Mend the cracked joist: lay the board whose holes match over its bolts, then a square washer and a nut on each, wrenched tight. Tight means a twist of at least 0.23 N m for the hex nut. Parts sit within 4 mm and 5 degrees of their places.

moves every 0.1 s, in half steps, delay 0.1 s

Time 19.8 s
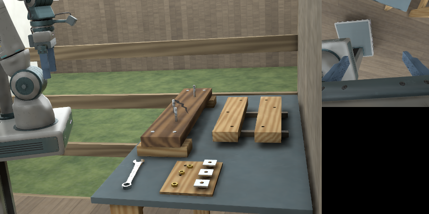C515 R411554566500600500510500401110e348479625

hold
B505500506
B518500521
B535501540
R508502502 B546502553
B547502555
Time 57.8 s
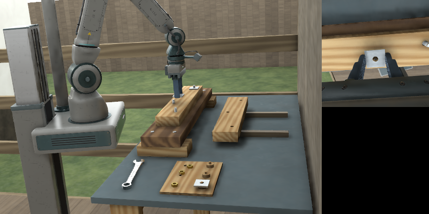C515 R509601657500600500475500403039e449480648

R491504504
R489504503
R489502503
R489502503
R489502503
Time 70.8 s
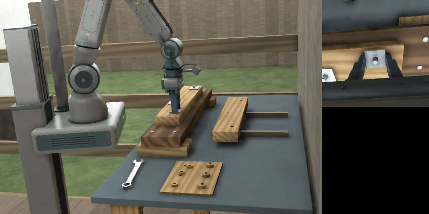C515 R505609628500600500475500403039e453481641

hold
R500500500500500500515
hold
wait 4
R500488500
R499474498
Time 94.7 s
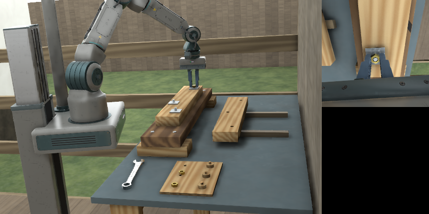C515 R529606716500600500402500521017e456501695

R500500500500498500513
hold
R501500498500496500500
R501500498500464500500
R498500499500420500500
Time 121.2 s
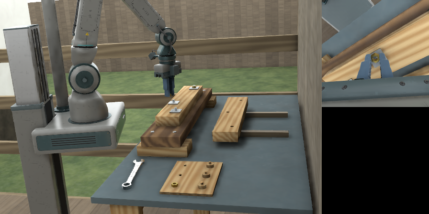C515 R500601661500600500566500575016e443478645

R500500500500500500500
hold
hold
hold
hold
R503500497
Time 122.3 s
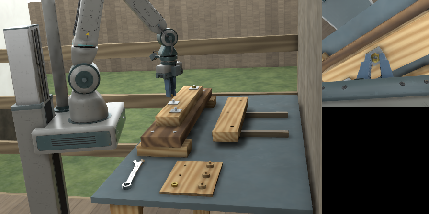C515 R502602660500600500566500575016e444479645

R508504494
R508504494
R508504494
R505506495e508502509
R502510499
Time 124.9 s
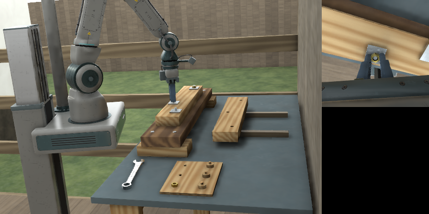C515 R503606659501600500499500400016e447480652

R499502502499614502500
R499502502500614500500
R501502502500614500500
R501502502499614502500
R501502502500614500500
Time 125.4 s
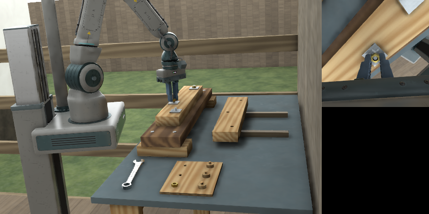C515 R504606659500600500413500450016e446480656

R501502502500606500500
R501500502500568500500
R499500502
R499500502500504500500e499502510
hold
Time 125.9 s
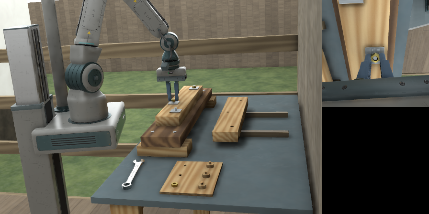C515 R504606659500600500402500520016e446481659

hold
R500500500500500500500
hold
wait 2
R500500500500500500513
hold
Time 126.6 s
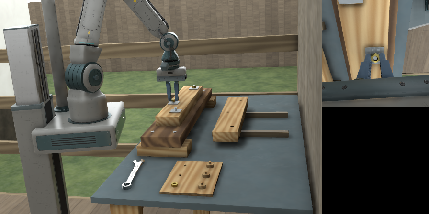C515 R504606659500600500402500521016e446481661

hold
hold
R500500500500496500500
R499500498500462500500
R499500496500418500500
R499500496502392501500
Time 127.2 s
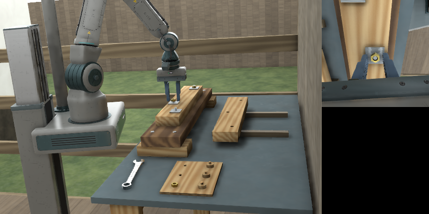C515 R504606659500600500400500510029e446481660

R501500498502386501500
R500500500500386500500
R500500500500386500500
R500500500500386500500
R500500500502388501500
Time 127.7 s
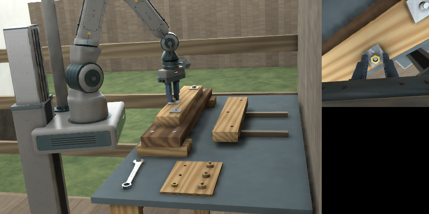C515 R504606659500600500440500420029e447480655

R498500499502386501500
R500500500500386500500
R500500500500386500500
R499500502500386500500
R500500500502386501500
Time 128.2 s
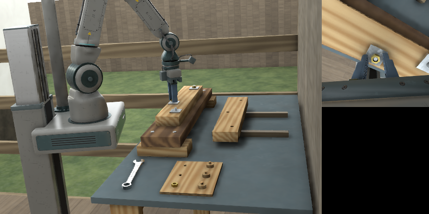C515 R504606659500600500539500408029e448480651

R500500500502386501500
R500500500500386500500
R500500500501386498500
R500500500502386501500e499500496
R500500500502386501500
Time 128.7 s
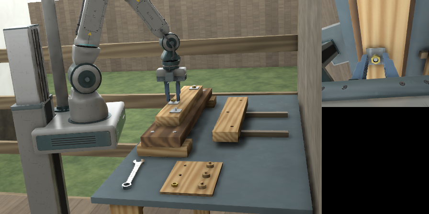C515 R504606659500600500599500488029e449480648

R500500500500386500500
R498500499501390498500
R500500500500424500500
R500500500500468500484
hold
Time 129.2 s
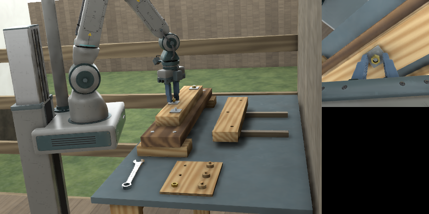C515 R504606659500600500568500573029e449480646

hold
hold
R500500500500504500496
R500500500500538500500
R500500500500582500500
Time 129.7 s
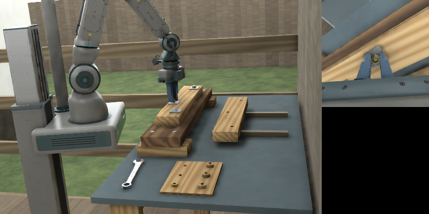C515 R504606659500600500569500572017e449480646

R500500500500608500500
R500500500500614500500
R500500500500614500500
R498500499499614502500
R498500499499614502500
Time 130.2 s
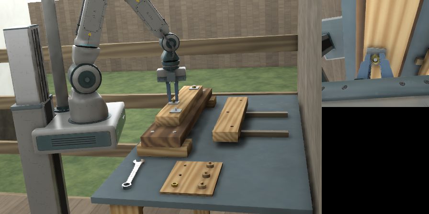C515 R504606659500600500598500482017e448480648

R498500499498614501500
R498500499498614501500
R498500499499614502500e497500518
R498500499500614500500
R498500499500614500500
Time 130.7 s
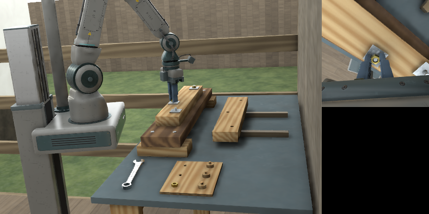C515 R504606659500600500534500406017e448480651

R498500499499614502500
R498500499499614502500
R498500499500614500500
R498500501500614500500
R498500501499614502500
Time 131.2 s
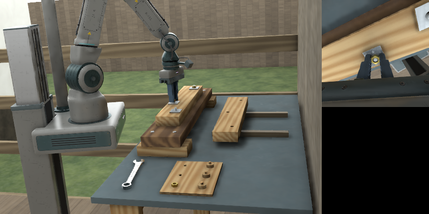C515 R504606659500600500436500424017e447480655

R498500501499614502500
R498500501500614500500e497502524
R498500501500610500500
R499500502499576502500
R499500502500532500500
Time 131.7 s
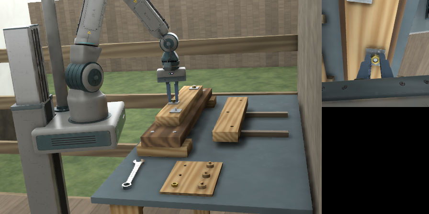C515 R504606658500600500401500514017e446481660

hold
hold
R499500502500498500513
hold
hold
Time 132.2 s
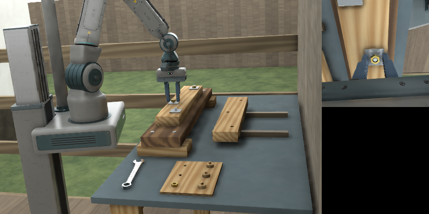C515 R504606659500600500402500521030e446481661

hold
R501500498500496500500
R501500498500462500500
R501498498500420500500
R500498500500394500500
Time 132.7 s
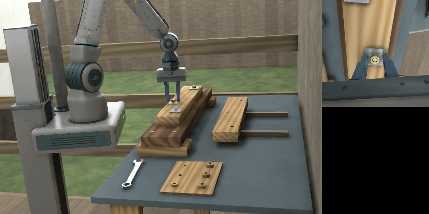C515 R504607659500600500400500502030e446481660

R500500500500388500500
R500500500502386501500
R500500500502386501500
R500500500500386500500
R500500500500386500500
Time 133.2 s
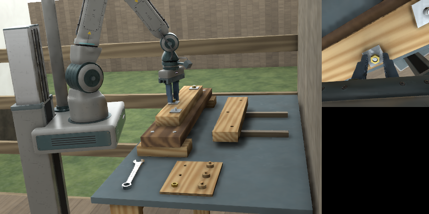C515 R504606659500600500447500415030e447480655

R500500500500386500500
R500500500502386501500
R499500502502386501500
R500498500500386500500
R500500500500386500500
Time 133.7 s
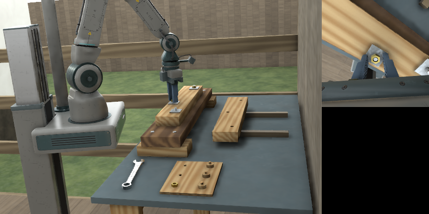C515 R504606659500600500547500412030e448480651

R500500500500386500500
R500500500502386501500e499500496
R500500500502386501500
R499500502500386500500
R500500500501386498500
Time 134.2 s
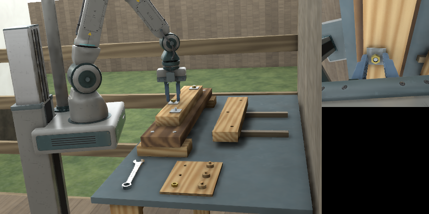C515 R504606659500600500600500497030e449480649

R498500499502386499500
R498500499502390501500
R500500500500424500500
R502500501500468500483
hold
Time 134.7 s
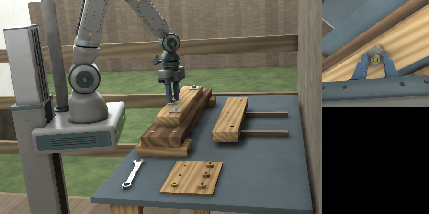C515 R504606659500600500567500574030e449480646

hold
hold
R500500500500504500500
R500500500500538500500
R500500500500582500500
R500500500498606499500
